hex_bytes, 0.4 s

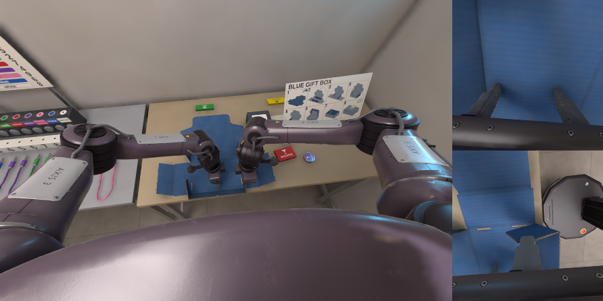R 78 675 258, 0 100 0, 11 0 -99, 0. L -36 758 293, 14 99 2, -11 0 99, 80. Base. Camera 774, 0 87 50, 100 0 0

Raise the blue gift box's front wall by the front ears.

8056107F784C7EE800FFF80080080080080080044F800800800
